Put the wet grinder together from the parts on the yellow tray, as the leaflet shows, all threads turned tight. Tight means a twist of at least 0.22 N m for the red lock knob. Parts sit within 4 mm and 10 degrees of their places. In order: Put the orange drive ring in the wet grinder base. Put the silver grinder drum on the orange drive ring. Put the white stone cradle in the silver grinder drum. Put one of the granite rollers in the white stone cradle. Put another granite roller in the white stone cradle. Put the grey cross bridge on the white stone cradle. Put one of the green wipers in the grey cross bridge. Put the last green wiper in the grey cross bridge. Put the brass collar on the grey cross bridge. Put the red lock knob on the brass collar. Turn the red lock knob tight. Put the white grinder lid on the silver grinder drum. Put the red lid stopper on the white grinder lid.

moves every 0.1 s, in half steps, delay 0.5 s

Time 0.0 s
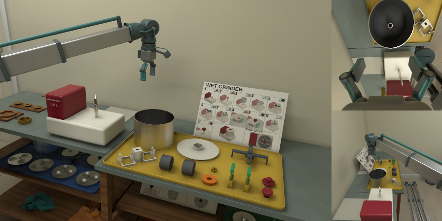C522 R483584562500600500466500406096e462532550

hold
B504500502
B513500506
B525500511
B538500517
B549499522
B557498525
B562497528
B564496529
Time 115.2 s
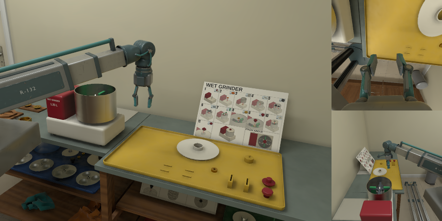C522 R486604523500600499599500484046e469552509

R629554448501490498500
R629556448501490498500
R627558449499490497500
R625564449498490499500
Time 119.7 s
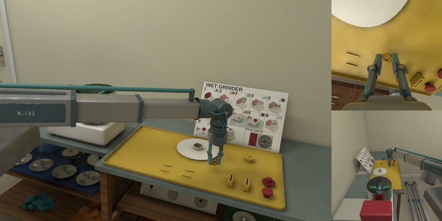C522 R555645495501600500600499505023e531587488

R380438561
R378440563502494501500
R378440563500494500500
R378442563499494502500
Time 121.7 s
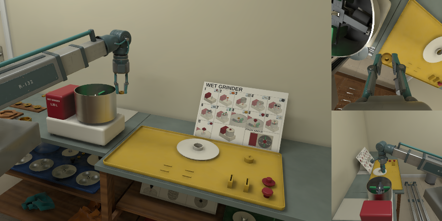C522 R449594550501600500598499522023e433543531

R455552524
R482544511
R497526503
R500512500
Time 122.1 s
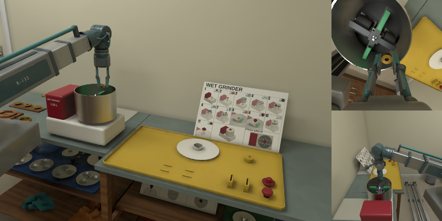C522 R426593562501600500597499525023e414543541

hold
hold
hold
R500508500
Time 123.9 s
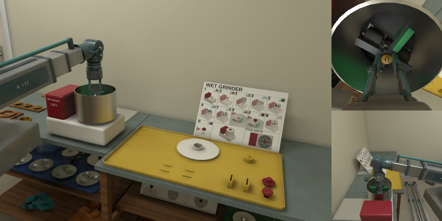C522 R421609565500600499597500525023e410556543

hold
hold
hold
hold
R500486500
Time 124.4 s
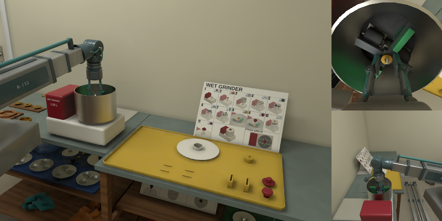C522 R421609565500600499597500525041e410556543

R503468499500500500510
R510438495500498500500
R523418486
R559426464500494500500
R596448442500492500500
R622476425500490500500
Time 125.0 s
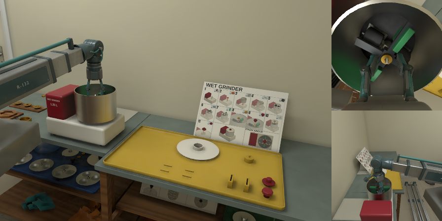C522 R421608565500600499597500525047e410554543

R631492421500490500500
R634504420500488500500
R634510418500488500500
R634514418499488497500
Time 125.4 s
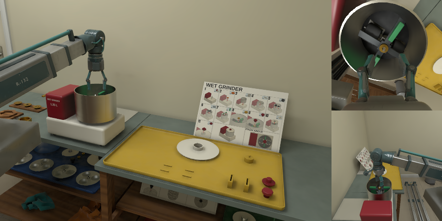C522 R427595561500600500596500527057e417544539

R634516418499488497500
R634520420499488497500
R634522420500490500500
R634524420500490500500
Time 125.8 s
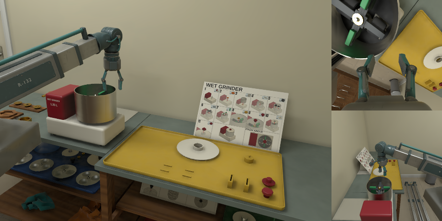C522 R447593549499600500594501533057e432543530

R634524420501490498500
R634528420499488497500
R632528420499488497500
R632530420499488497500
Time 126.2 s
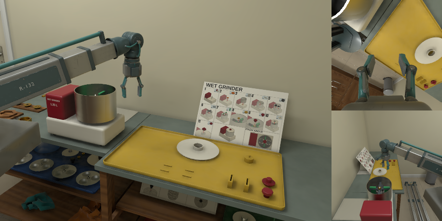C522 R470596534500600500592500540057e452545519

R631532421501488498500
R631532421500490500500
R631532421498490499500
R631534421498490499500
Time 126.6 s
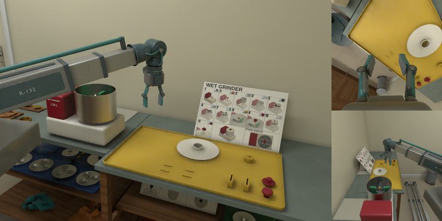C522 R497601518500600500588500547057e479549504

R631536421499488497500
R631536421501488498500
R629538421501488498500
R629536421500490500500
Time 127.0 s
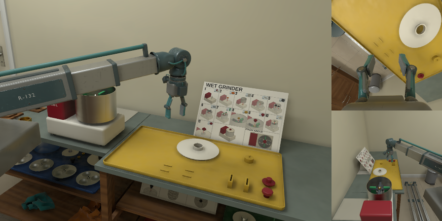C522 R520606504500600501585500553057e501554493

R629538423500490500500
R629538423498490499500
R629538421499488497500
R629540421499488497500
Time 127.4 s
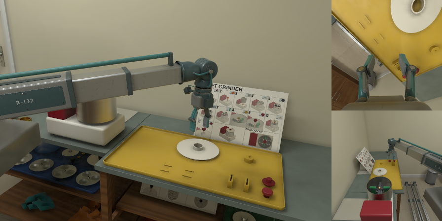C522 R544613490500600500581500559057e523559482

R629544423501488498500
R624554425500490500500
R616566431500490500500
R593582445
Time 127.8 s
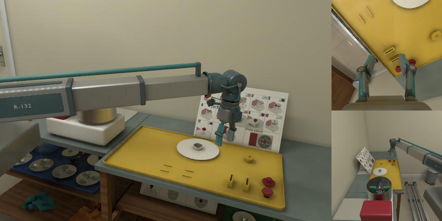C522 R567619477500600500577500564057e545565470

R567588458500494500500
R538576478
R518556491
R505530497
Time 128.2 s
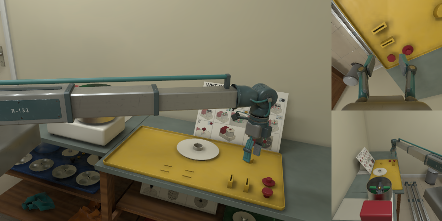C522 R589628463500600500572500569057e567573458

hold
hold
hold
hold
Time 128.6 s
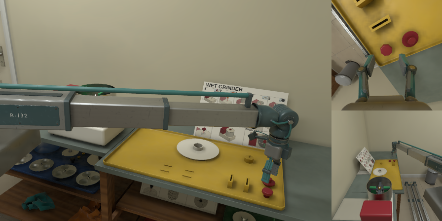C522 R601642456499600500570500572057e576585454

R500500500
R500502500
R498510499
R496520499
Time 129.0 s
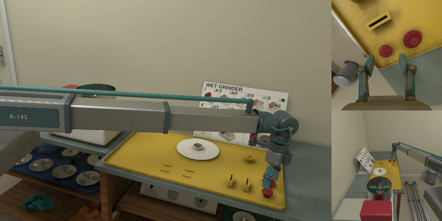C522 R601645456500600500570500571057e576587454

R497538497499498497500
R497550497
R499550497
R498538499
R500520500
hold
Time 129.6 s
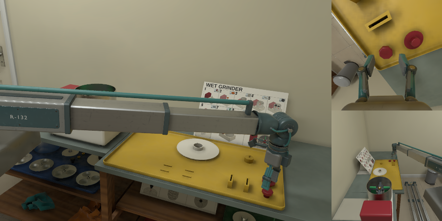C522 R600647456500600500570500571057e576588454

hold
R500500500500500500460
R500500500500500500460
R500500500500500500460
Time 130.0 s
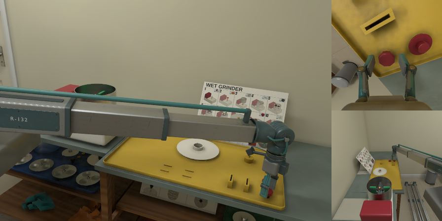C522 R600655455501600500569500572057e575596453

R500500500500500500460
R500500500500500500461
hold
hold
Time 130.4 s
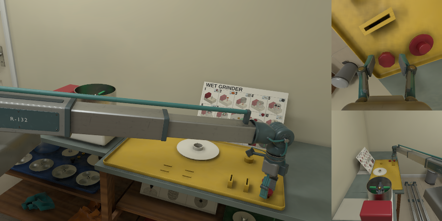C522 R600655455501600500569500572050e575596453

hold
R500486500
R497470501
R487438507500496500500
